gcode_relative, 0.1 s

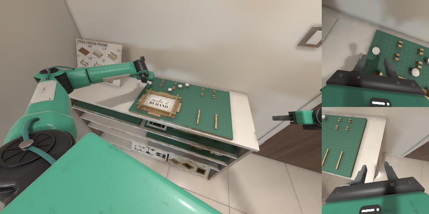R 655 -285 965, 50 29 -82, 51 -86 0, 52. L 698 463 887, 57 21 -80, 34 -94 0, 52. Base. Camera 125 39 1377, 59 33 -74, 48 -88 0

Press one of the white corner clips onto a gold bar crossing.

T2 G91 G1 X1.7 Y0.7 Z-1.2 A-0.1 B0.1 C0.2 S52.4
